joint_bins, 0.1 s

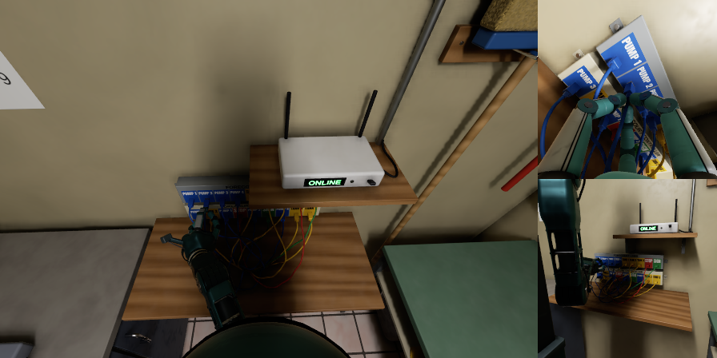R joints -28 -4 110 14 -39 55, 543 192 1054, 100 1 -9, 6 -87 50, 9, tips 0 -11 153, 11 6 152, -12 7 153. Torso joints 779. Base. Camera 110 -2 1678, 68 -2 -73, -3 -100 0

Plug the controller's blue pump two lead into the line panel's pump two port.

128 128 128 128 128 128 5 128 129 128 128 128 128 129 127 128 128 128 128 128
